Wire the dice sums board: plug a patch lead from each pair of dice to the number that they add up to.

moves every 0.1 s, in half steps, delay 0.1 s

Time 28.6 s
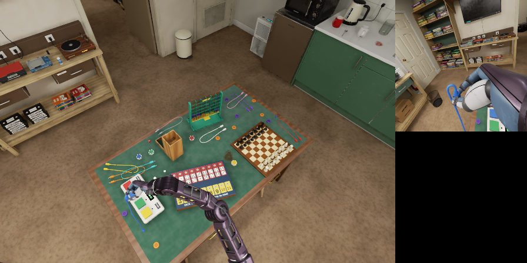C554 R427731331433554448439500579001t513529605i513549606m505537554r492535549l482535544e522753324

R561498519501506498500
R568498521503506497500
R580498526503506497500
R591498531m500500501
R598498534501504498500t502510497i502490497e582510521
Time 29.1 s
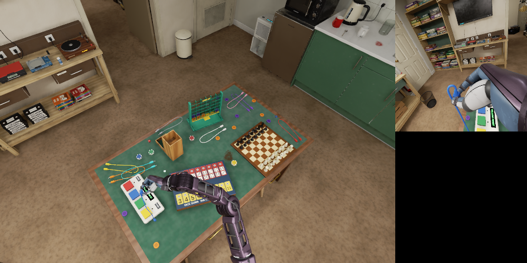C554 R445731338432556453444500583001t513529605i513549606m505537554r492535549l482535544e539755331

R598498534501504498500t502511497i502489497m500500499r500501499e585504515
R591498529501504498500t502512496i502487496e579502508
R575498523t502514496i502485495l500500499e560508507
R561500519t502512496i502487495m500500499r500501499e549506504
R555500518t501508498i501492497e546504500
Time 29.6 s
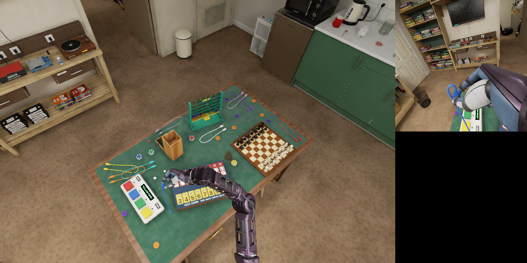C554 R465731345431557456446500584001t513530605i513549606m506537554r492536548l482535544e553756334

R552500517m500500501e543504499
R548498516r500499501l501500501e539504498
R543498513e534502497
R532498510e526502497
R520498505
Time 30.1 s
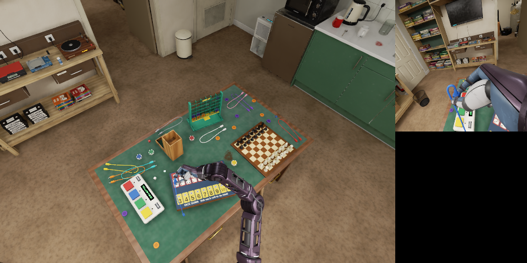C554 R477731350431557456446500584001t513529605i513549606m506537554r492536548l482535544e563757334

R509500502
hold
hold
hold
hold
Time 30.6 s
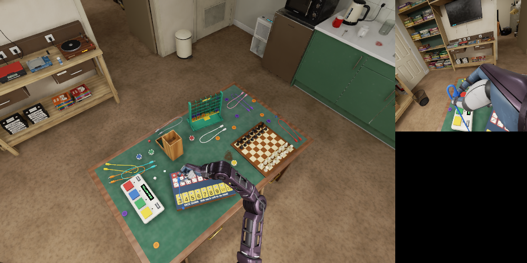C554 R480731351431557456446500584001t513529605i513549606m506537554r492535548l482535544e565757333

hold
hold
B501499495
B505495482
B511489464
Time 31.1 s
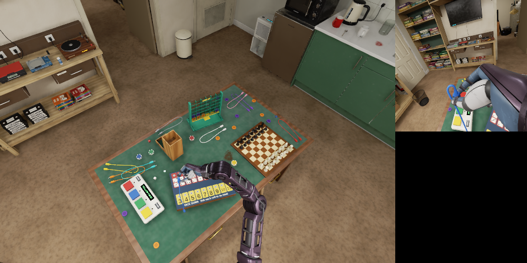C554 R480731351431557456446500584001t513529605i513549606m506537554r492535548l482535544e565757333

B515484448
B517481438
B518480436
B516482442
B512487457
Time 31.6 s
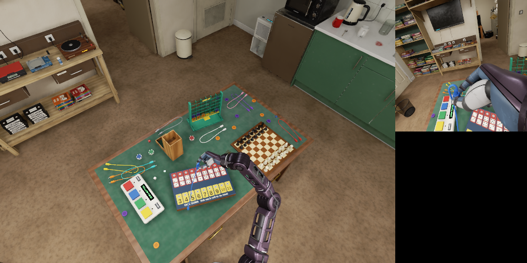C554 R504732371424557469462500592001t513529605i513549606m506537554r492535548l482535544e584757338

B506493476
hold
hold
hold
hold
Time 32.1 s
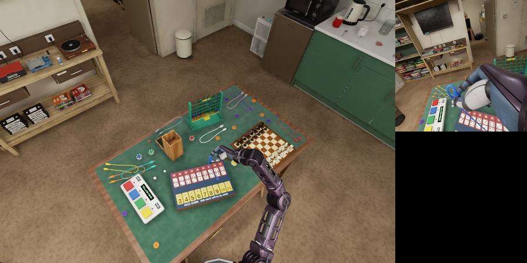C554 R515731377422557475469500595001t513529605i513549606m506537554r492535548l482535544e593757339

R500500500
hold
hold
hold
hold
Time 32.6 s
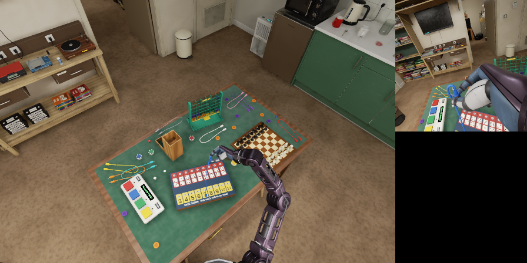C554 R515731378422557475469500595001t513529605i513549606m506537554r492535548l482535544e593757339

hold
hold
hold
hold
hold
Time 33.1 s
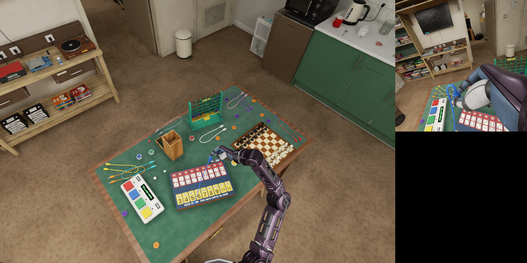C554 R515731378422557475469500595001t513529605i513549606m506537554r492535548l482535544e593757339

hold
hold
hold
hold
hold
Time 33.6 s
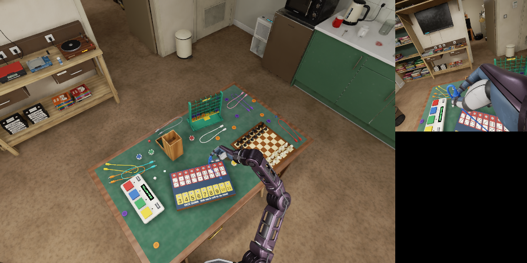C554 R515731378422557475469500595001t513529605i513549606m506537554r492535548l482535544e593757339

hold
hold
hold
hold
hold
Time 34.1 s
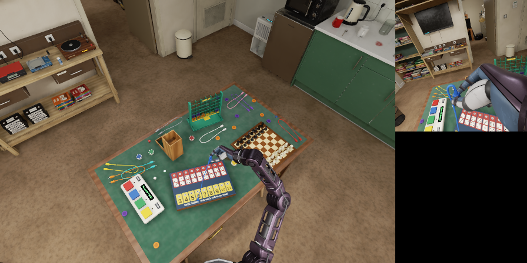C554 R515731378422557475469500595001t513529605i513549606m506537554r492535548l482535544e593757339

R509502504501508496500
R521506509502518491500e518486483
R533508514502528485500e526480474
R537512513504532482500e526478472
R532528512504530482500t501510496i502490497
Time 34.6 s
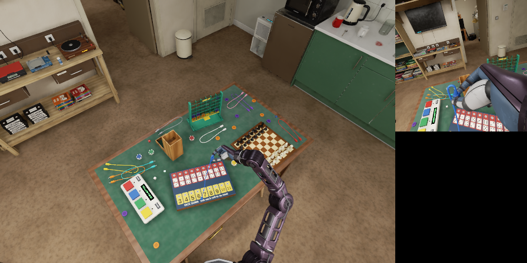C554 R519733380423561483479501598001t513529605i513549606m506537554r492535548l482535544e596755336

R524542512503524487500t500509497i501492498
R517550510
R515548508t501508498
R517536510
R523522515m500500501
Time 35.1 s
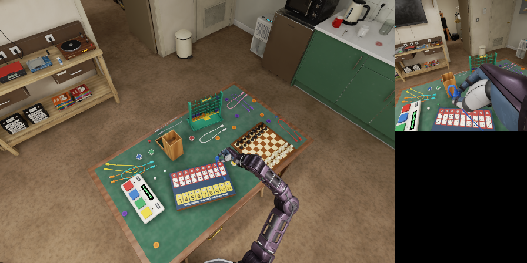C554 R526743384427568496495500600001t512530604i513550606m506537554r492535548l482535544e603759334

R527516516
R527516516
R520514511
R510512506
R500508500
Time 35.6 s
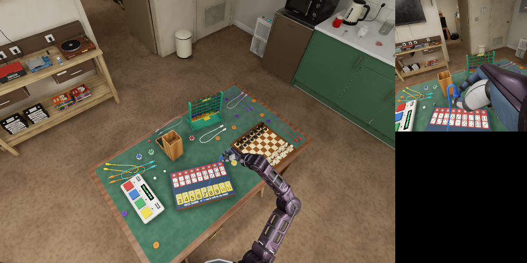C554 R531747387427568496495500600001t512530605i513550606m506537555r492535548l482535544e606762334

hold
hold
hold
hold
hold
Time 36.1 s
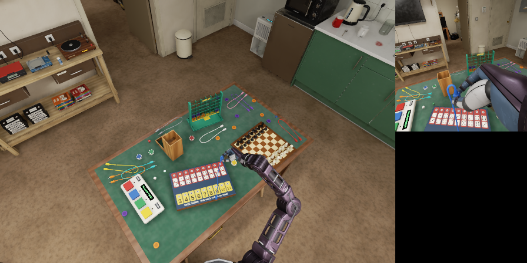C554 R531748388427568496495500600001t512530605i513550606m506537555r492535548l482535544e606763334

hold
hold
hold
hold
hold
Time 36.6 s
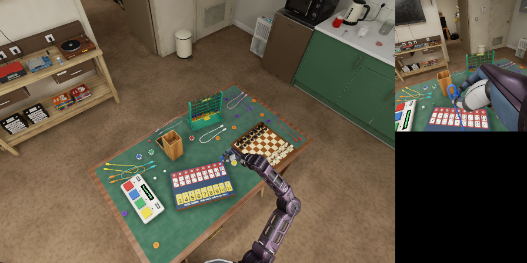C554 R531748388427568496495500600001t512530605i513550606m506537555r492535548l482535544e606763335

hold
hold
hold
hold
hold
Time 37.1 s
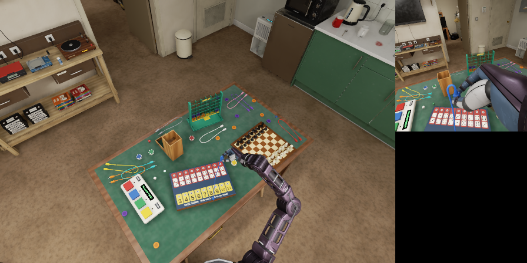C554 R531748388427568496495500600001t512530605i513550606m506537555r492535548l482535544e606763335

hold
hold
hold
hold
R508498492
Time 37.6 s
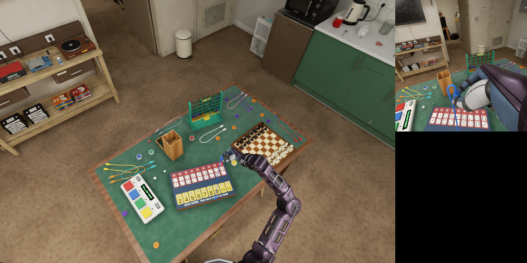C554 R531748388427568496495500600001t512530605i513550606m506537555r492535548l482535544e606763335

R517496487
R524494483
R526496483
R526496483
R524496483
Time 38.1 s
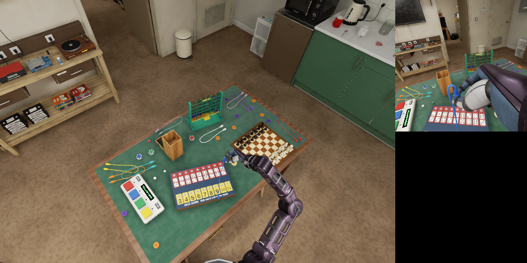C554 R535748385427568496495500600001t512530605i513550606m506537555r492535548l482535544e609765333

R523490484e515500488
R521484484
R523480484
R523476484
R524462483e503480487
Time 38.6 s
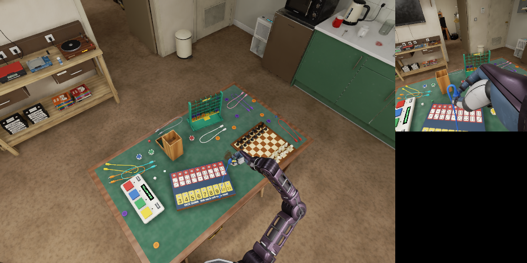C554 R541745382427568496495500600001t512530605i513550606m506537555r492535548l482535544e612765331

R523446486e500458477
R515438488e493446473
R503442495e484444477
R482470509
R464500522
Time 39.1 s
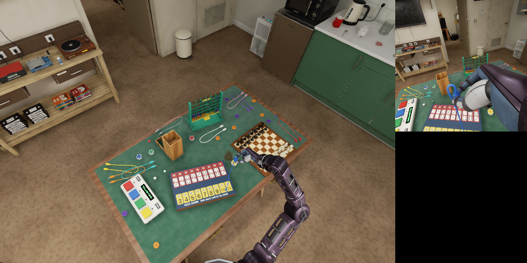C554 R546734379427568496494500600001t512530605i513550606m506537555r492535548l482535544e611756326

R459528525
R464542522
R475550513
R481550507
R478540510
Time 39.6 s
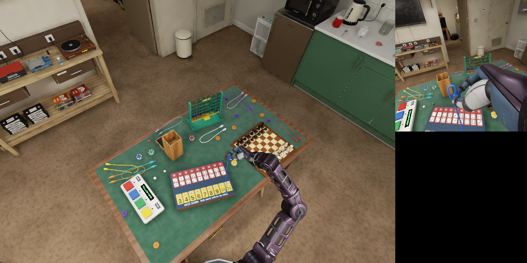C554 R539739384427568496495500600001t512530605i513550606m506537555r492535548l482535544e608756329

R469526515
R458518520
R456514520t502508498i501491497e477486508
R463514516
R474512511
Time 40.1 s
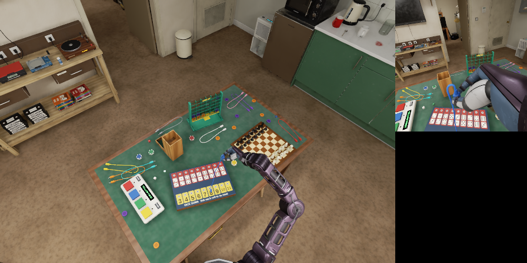C554 R531746388427568496494500600001t513530605i513550606m506537555r492535548l482535544e606757331

R486510504
hold
hold
hold
hold
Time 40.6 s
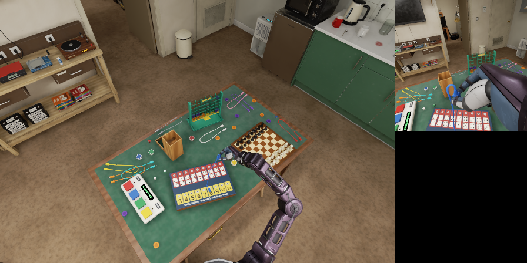C554 R528748390427568496495500600001t513529605i513549606m506537555r492535548l482535544e605757332

hold
hold
hold
R472498489
R446500477
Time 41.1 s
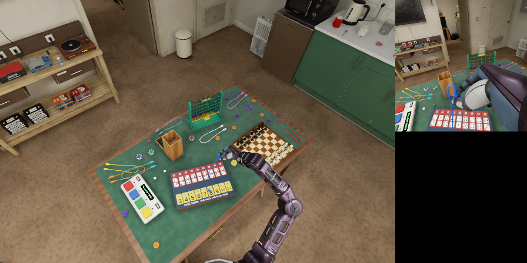C554 R528748390427568496495500600001t513529605i513549606m506537555r492535548l482535544e605757332

R423500467
R418500466
R419502468
R422504471e463472502
R425508475e461470500
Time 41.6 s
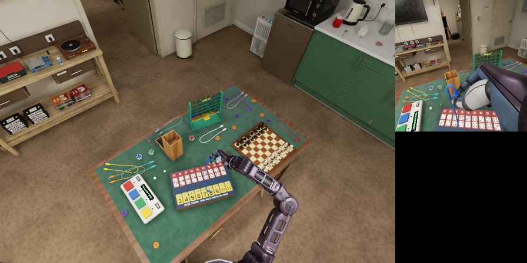C554 R512749384427568496495500600001t513529605i513549606m506537555r492535548l482535544e598752333

R427510476
R430512477
R432516479500502500500
R439536479
R445558480
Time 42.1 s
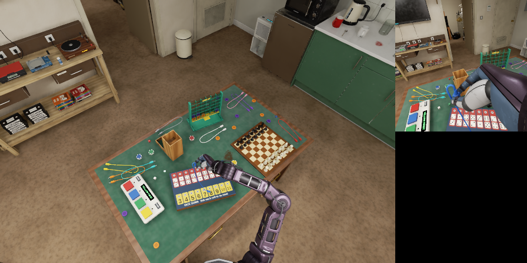C554 R495751379427568496495500600001t513529605i513549606m506537555r492535548l482535544e588746333

R452576482500504500500
R457582485e479502508
R458584484500504500500
R458586484500504500500
R458588484500504500500
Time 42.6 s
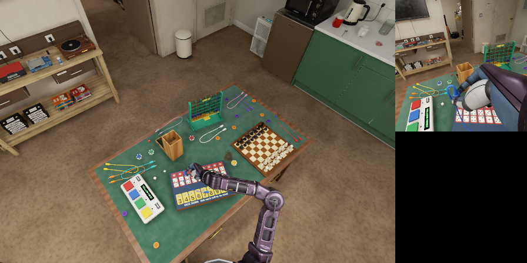C554 R484768375427568498498500600001t513529605i513549606m506537555r492535548l482535544e582746336

R460590488500506500500
R462596498502508499500
R467602509502510499500e458548536
R474608526500514500500e459562542
R481610538501518502500e462578543
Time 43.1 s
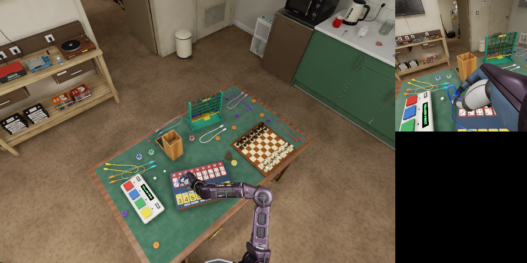C554 R475791374427568502503500600001t513529605i513549606m506537555r492535548l482535544e572752342

R481608546501520502500e458578538
R481606551500522500500t501510497i502490497e458592536
R474602559500526500500t501511496i502489496m500500499e443584528
R468596565502528499500t500513496i502487496m500500498r499501499e435586520
R460588569502528501500t501514495i502486495l500500499e424582510
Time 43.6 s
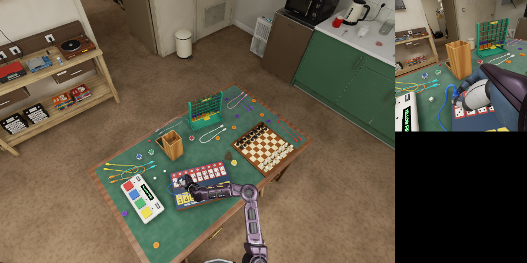C554 R470817386428568514520501598001t513529605i513549606m506537555r492535548l482535544e562772350

R457584572502528499500t501515494i502484494
R465574569502524499500t502516494i503484493r500500499
R472564564502518499500
R482552557502512501500i503484494
R488544549
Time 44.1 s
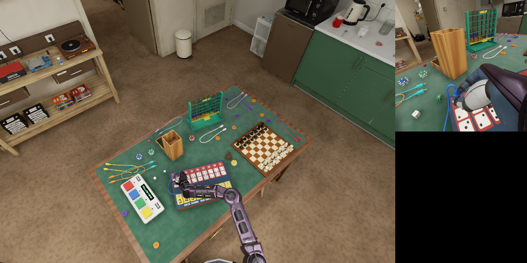C554 R461836403433568528538500592001t513530604i513549606m506537553r491536547l482535543e544789351

R493538543
R494534539
R497520526
hold
Rt502513496i502486495m500501499
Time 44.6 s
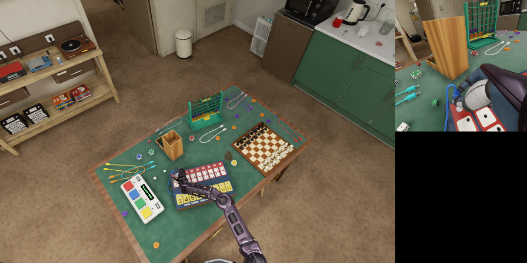C554 R459846414433568530541500591001t513530604i514549606m506537553r491536547l482535543e536798348

Rt502509498i501490497
Rt501508498i500492497m500500501
Rr500500501l500500501
Rt501507498m500499502
Rt501506498i501493498m500499502r500499502l500499502
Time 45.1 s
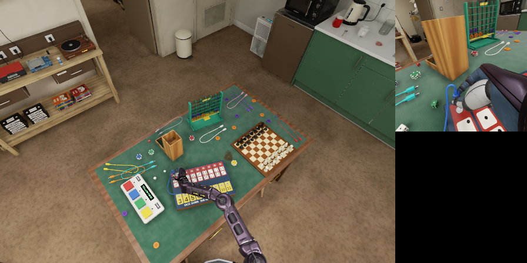C554 R459846414433568531541499591001t513529605i513549606m506538554r491536548l482535543e536798348

Ri501494498r500499502
Rm500500502
Rr500500501l501500501
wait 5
Rt501508498i501493498
Ri501492498
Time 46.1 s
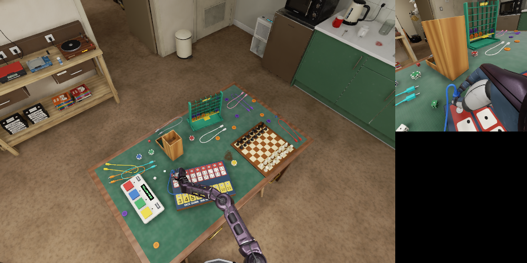C554 R459846414433568531541499591001t513529605i513549606m506537557r492535550l482534546e536798348

Rm500500499
Ri502491498r500500499l500500499
hold
hold
hold
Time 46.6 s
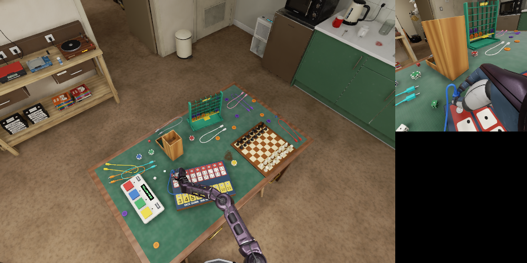C554 R459846414433568531541499591001t513529605i514549606m506537556r492535550l482534545e536798348

Rt501507498i500493497
Rt501506498r500500501l500500501
Ri500494498m500500501
hold
hold
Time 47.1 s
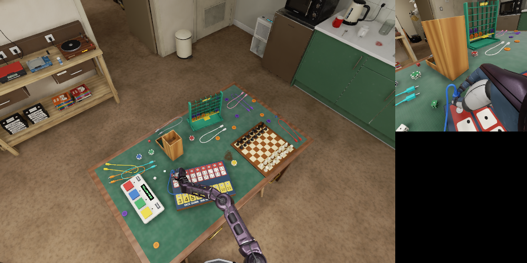C554 R459846414433568531541499591002t513529605i513549606m506537556r492535550l482534545e536798348

hold
hold
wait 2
Rt500507498i501492497
Rt501508498i502491497
Rm500500499
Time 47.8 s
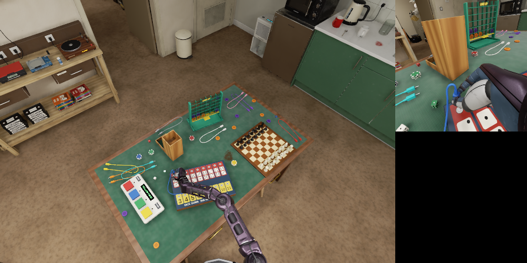C554 R459846414433568531541499591001t513529605i513549606m506537557r492535550l482534546e536798348

Ri501492498r500500499l500500499
hold
hold
hold
R498504494501500496500
R498510492500502494500
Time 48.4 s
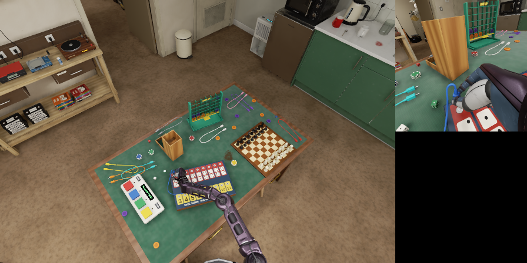C554 R459846414433568531541499591001t513529605i513550606m506537556r492535549l482534545e536798348

R498512492500502494500
R498508494
R501506498e496500499
R501506498e496500499
R499506498e495498497
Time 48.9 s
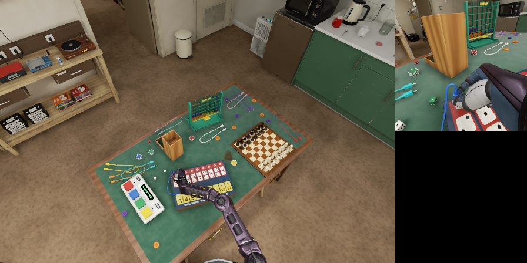C554 R459849413436570531542498591001t513529605i513550606m506537556r492535549l482534545e534799347

R499506498e497502497
R499506498e498506499
Ri502490497
Rt500510497i502489496m500500499r500501499
Rt499512496i502487495m500501498r500501498l500501499
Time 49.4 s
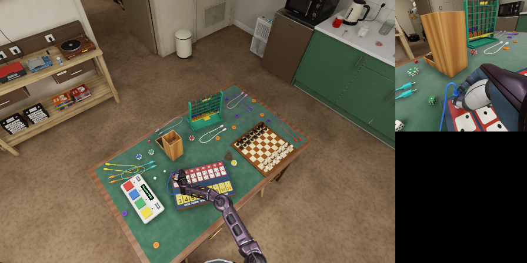C554 R459850413436570531542498591001t514529605i513549606m506537556r492535549l482534545e534800347

Rt499513496i502486495
R499504496t500520492i503480492
R499510496498500501500t501527487i505473486
R498514494496500501500t502527487m500500499
R497518495i503472485l501500499
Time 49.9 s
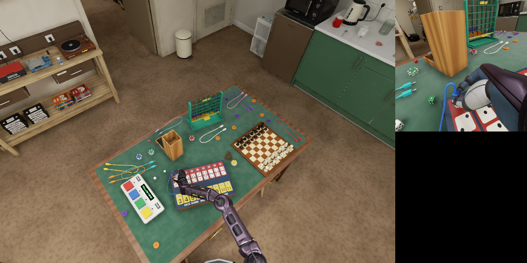C554 R459850413435570531542498591000t514530604i516549606m506538554r492536548l481535544e534800347

R497520495
R497522495
R496526493
R496528493
R494528493
